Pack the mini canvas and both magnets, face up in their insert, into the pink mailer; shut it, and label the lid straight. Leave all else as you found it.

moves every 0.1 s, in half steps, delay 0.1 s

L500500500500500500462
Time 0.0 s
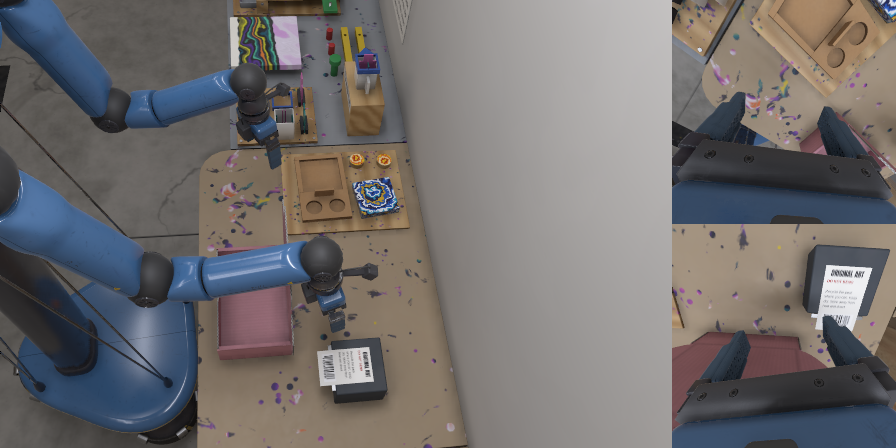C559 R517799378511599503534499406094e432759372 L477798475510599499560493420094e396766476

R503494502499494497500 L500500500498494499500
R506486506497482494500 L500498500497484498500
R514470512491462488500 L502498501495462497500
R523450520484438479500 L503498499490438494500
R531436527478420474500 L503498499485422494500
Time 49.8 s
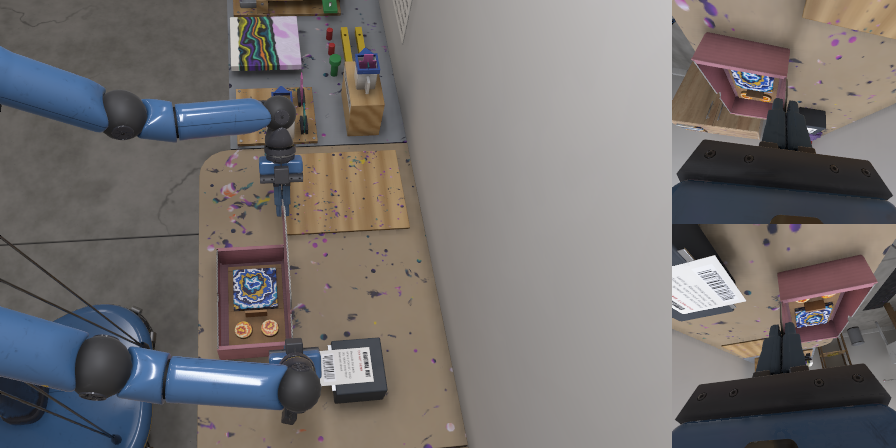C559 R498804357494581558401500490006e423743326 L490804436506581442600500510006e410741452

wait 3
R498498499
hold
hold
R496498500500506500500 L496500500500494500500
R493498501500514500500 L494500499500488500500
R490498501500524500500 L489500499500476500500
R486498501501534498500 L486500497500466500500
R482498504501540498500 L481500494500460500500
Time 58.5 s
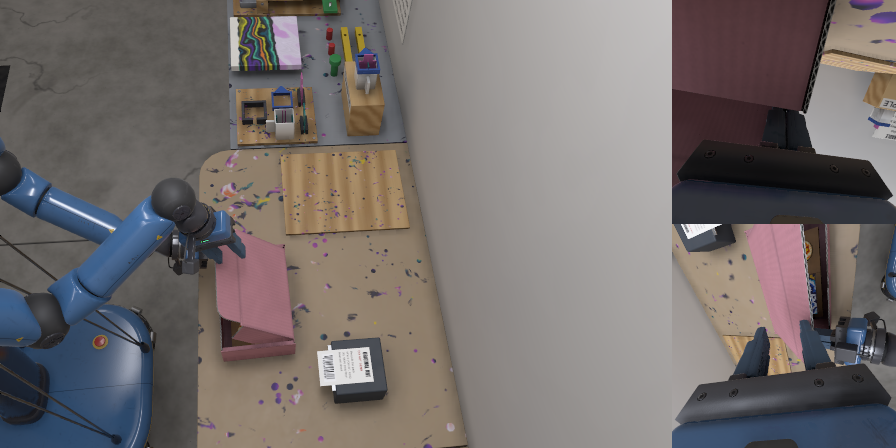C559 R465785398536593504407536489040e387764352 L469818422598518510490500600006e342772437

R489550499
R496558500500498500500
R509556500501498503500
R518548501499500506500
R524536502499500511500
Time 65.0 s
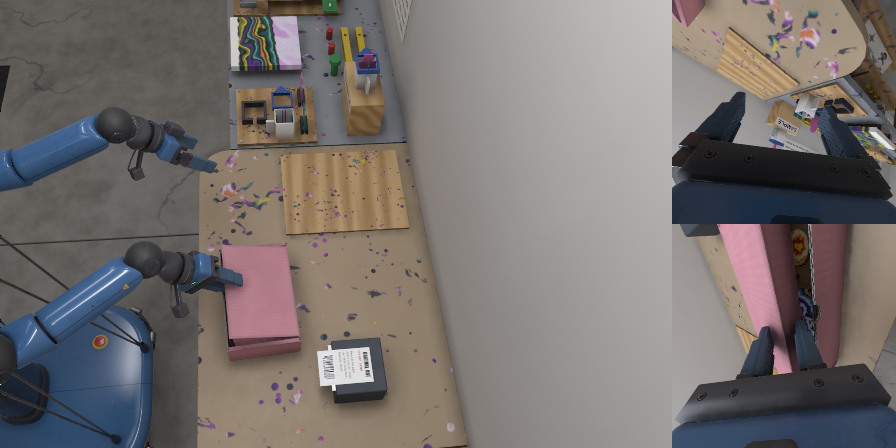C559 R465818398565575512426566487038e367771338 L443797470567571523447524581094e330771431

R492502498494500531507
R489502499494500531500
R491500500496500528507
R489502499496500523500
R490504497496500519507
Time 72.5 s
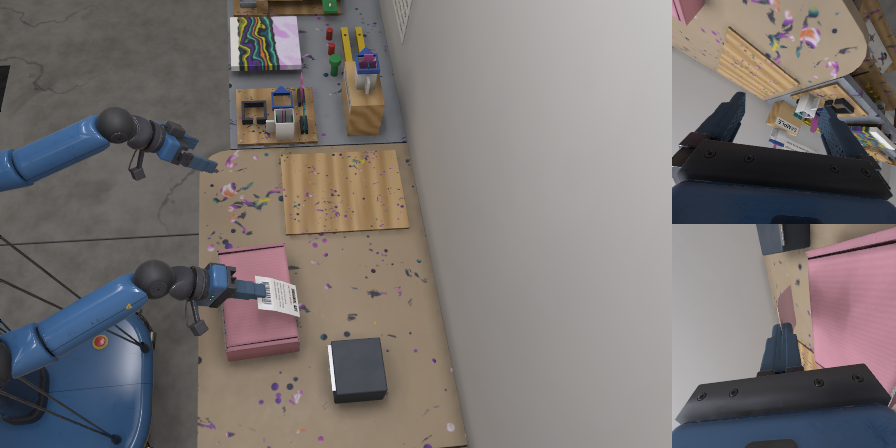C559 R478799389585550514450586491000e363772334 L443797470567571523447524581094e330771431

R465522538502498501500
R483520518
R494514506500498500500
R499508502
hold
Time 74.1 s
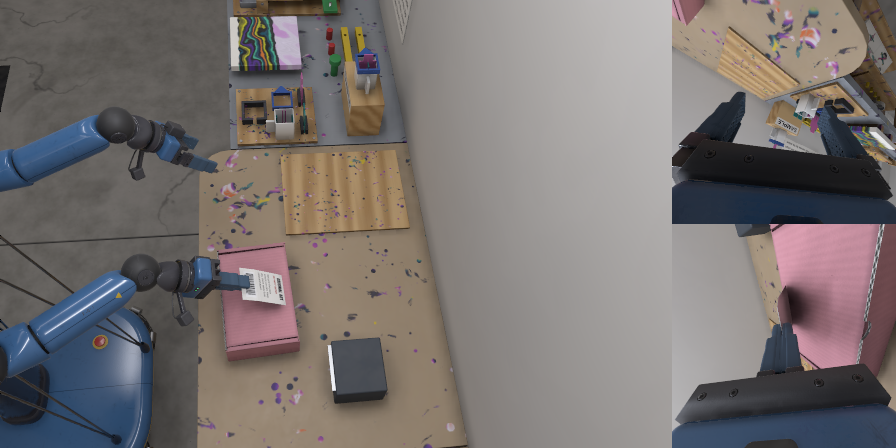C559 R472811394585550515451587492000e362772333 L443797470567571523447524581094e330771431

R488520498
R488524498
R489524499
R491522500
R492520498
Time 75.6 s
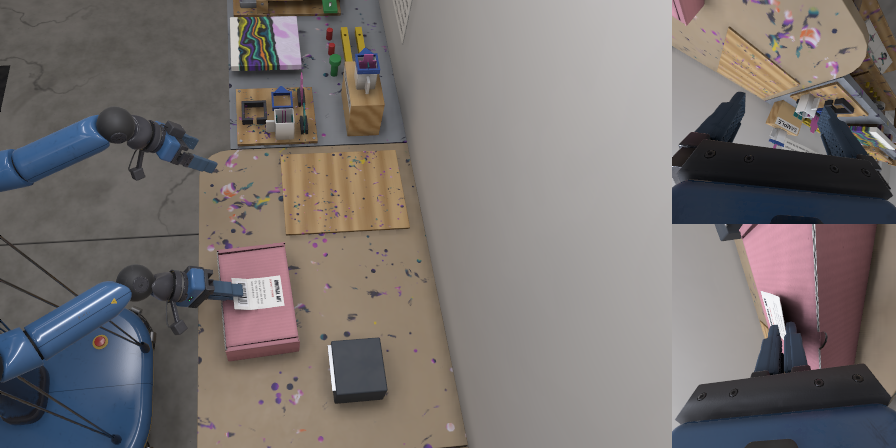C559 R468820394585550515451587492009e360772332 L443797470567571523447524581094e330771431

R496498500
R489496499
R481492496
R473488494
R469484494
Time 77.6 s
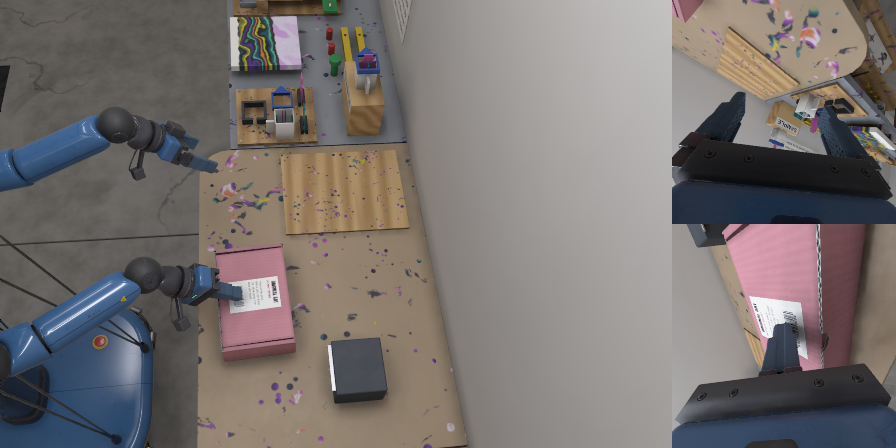C559 R468823393576564513437577490000e363772335 L443797470567571523447524581094e330771431

R498506499
R498496499
R500486500
R517482503
R534486505
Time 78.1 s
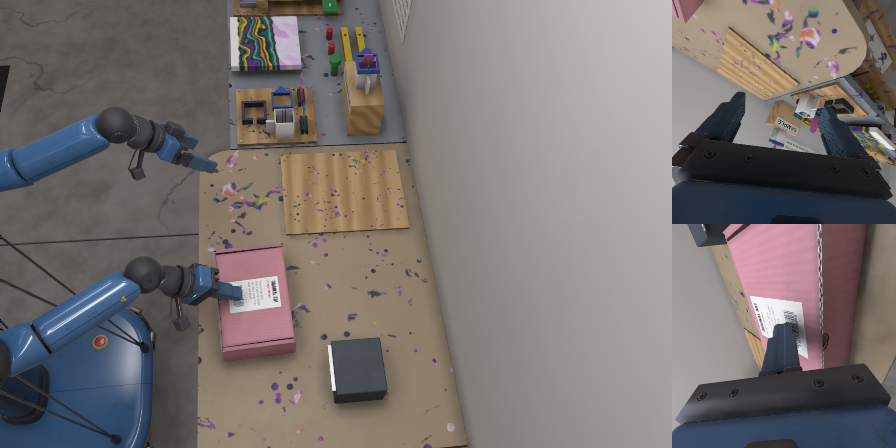C559 R469820393576564513437577490000e364772335 L443797470567571523447524581094e330771431

R540496507
R540504507
R525512505
R508518502
R500514500
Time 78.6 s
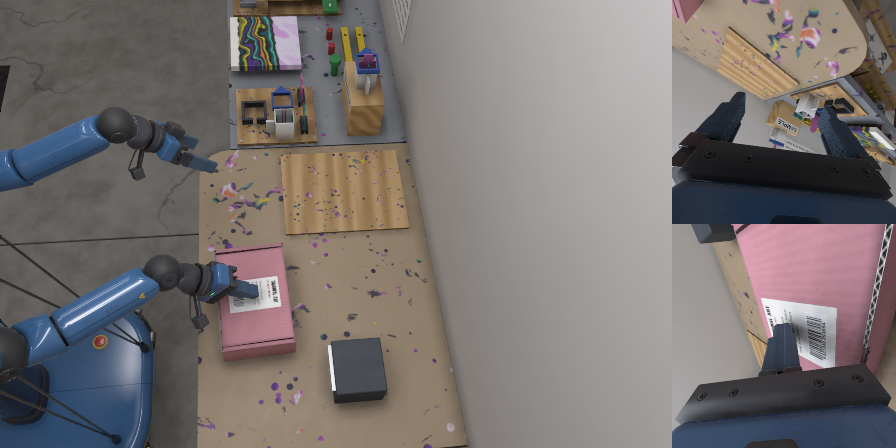C559 R477822395576564513437577490000e370771339 L443797470567571523447524581094e330771431

hold
R497496498
R500486500
R517482503
R534488505
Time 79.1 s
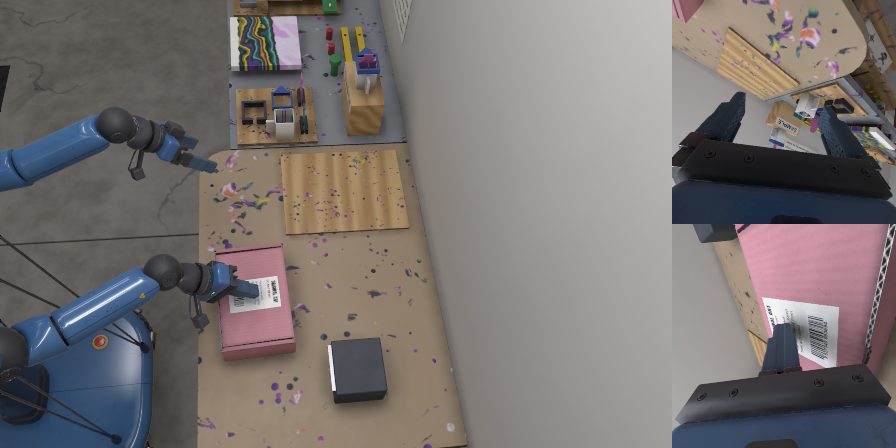C559 R479820395576564513437577490000e371770340 L443797470567571523447524581094e330771431

R540496507
R540502507
R525512505
R506520501
R498514499
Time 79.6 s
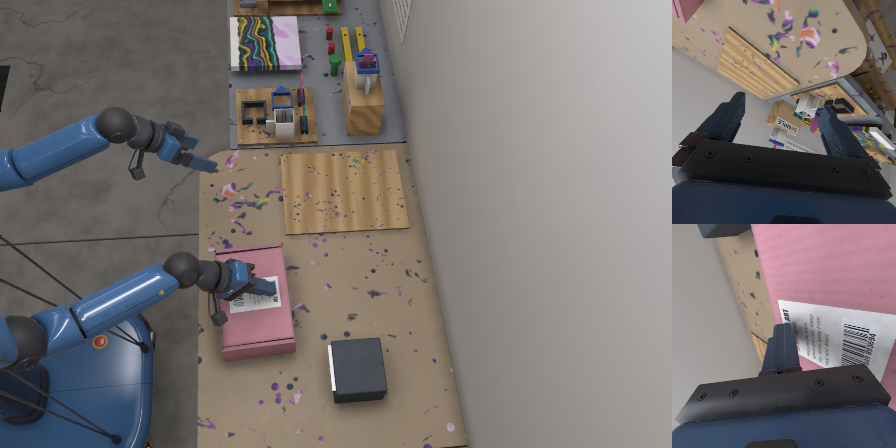C559 R487822396576564513437577490000e378768344 L443797470567571523447524581094e330771431

R498508499
hold
hold
hold
R494502499
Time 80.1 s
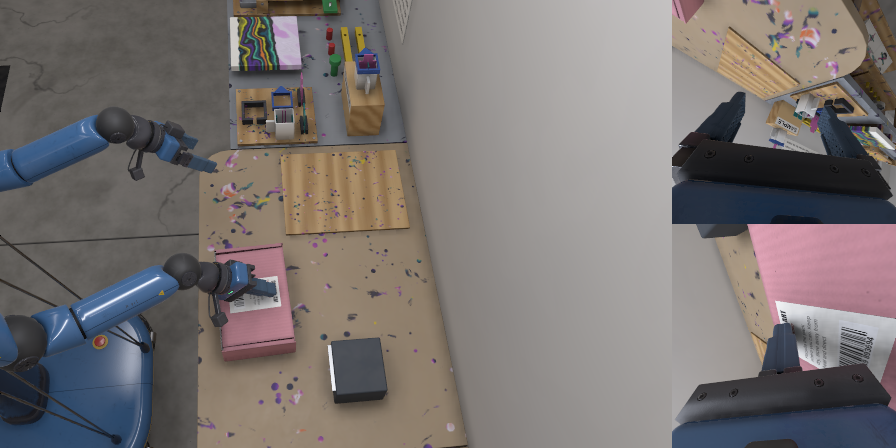C559 R487822396576563513437577490000e378768344 L443797470567571523447524581094e330771431

R492492498
R487476495
R482460487500502500540
R477458468502504501540
R475462447505506503540
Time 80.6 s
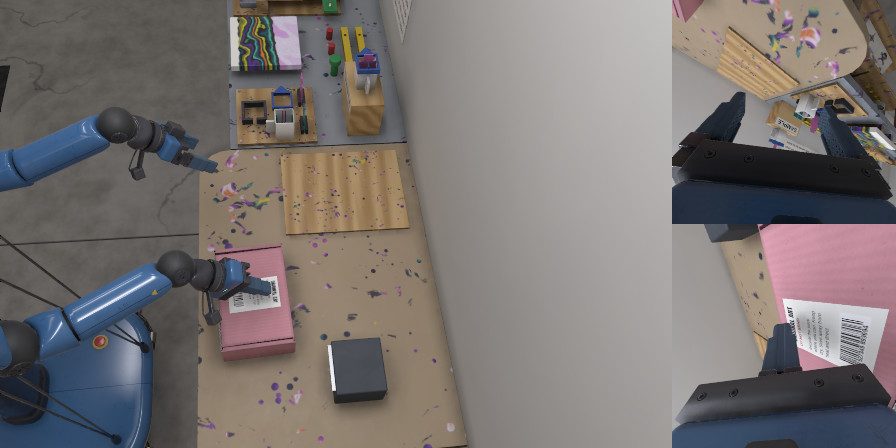C559 R483815393576564512436577491002e373770340 L443797470567571523447524581094e330771431

R474470423508510502540
R473478406508514502540
R472480399509516505540
R472480399509516505540
R472482399509516505535
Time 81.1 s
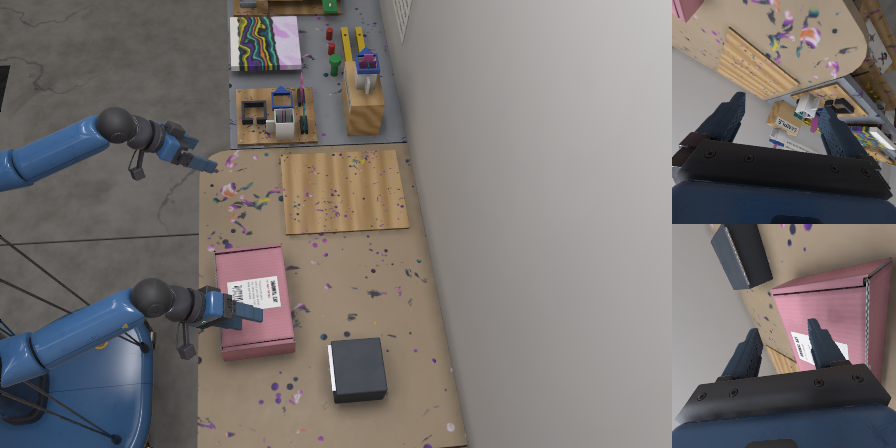C559 R475808368574566508433574505074e358772330 L443797470567571523447524581094e330771431

R471482396507518504500
R471480396507520504500
R471480396509520505500
R474482396509522505500
R473482397507524504500
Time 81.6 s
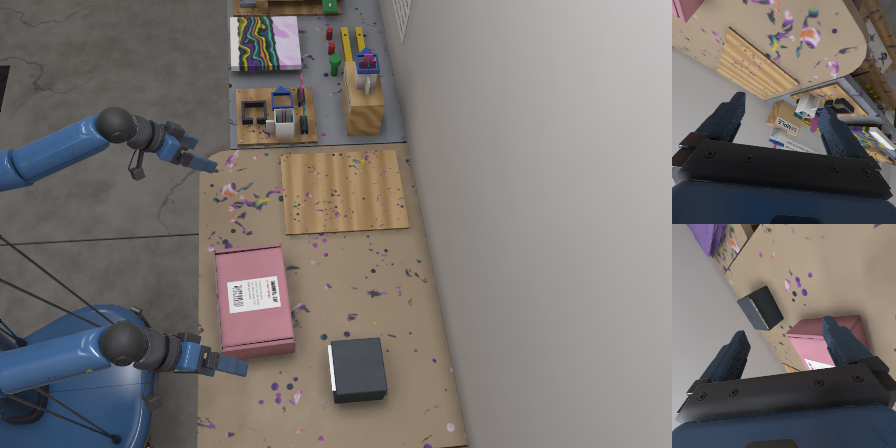C559 R466803339572569501432570524094e345771327 L443797470567571523447524581094e330771431

R474484405506522501500
R477484416506520501500
R484488438503514502500
R492494466502508501500
R497498485
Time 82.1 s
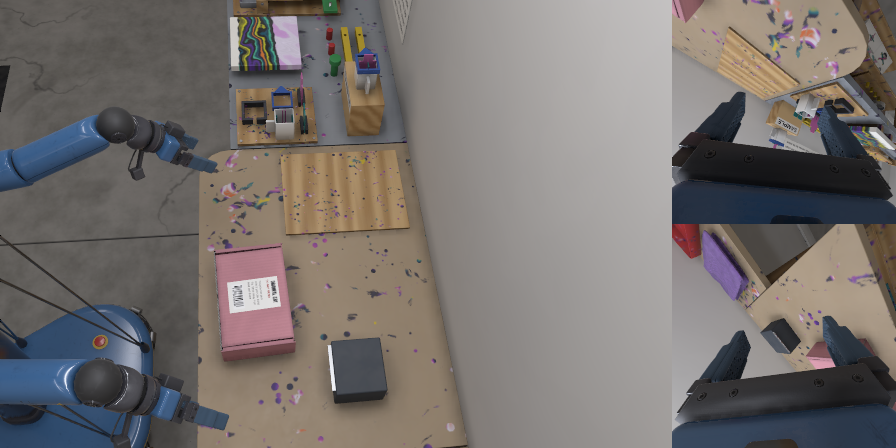C559 R460799319570571494436567537094e340771331 L443797470567571523447524581094e330771431

R500500496500502500500
hold
hold
hold
hold
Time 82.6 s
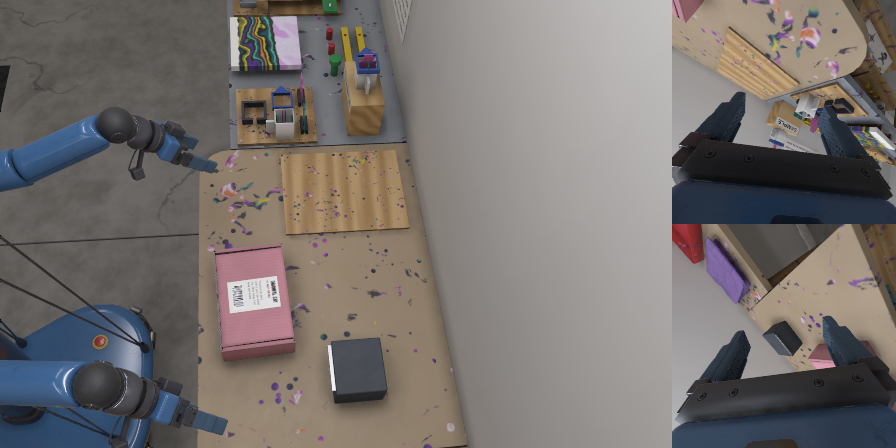C559 R460799319570571493436567538094e341771331 L443797470567571523447524581094e330771431

hold
hold
hold
hold
hold
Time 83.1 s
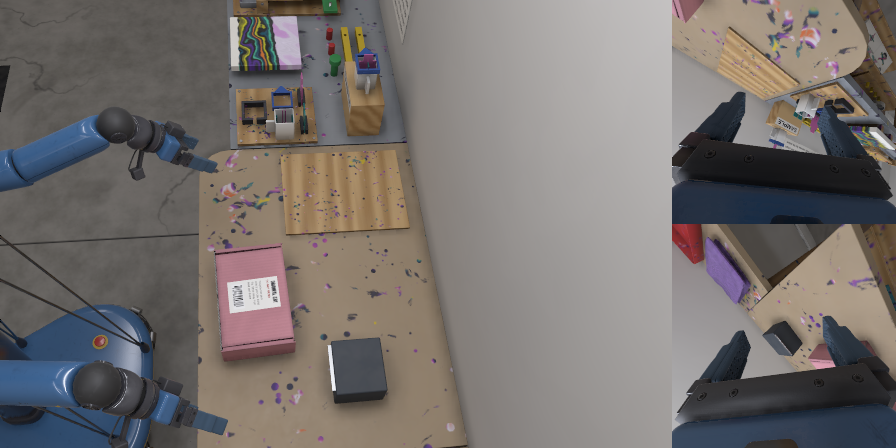C559 R460799319570571493436567538094e341771331 L443797470567571523447524581094e330771431

done
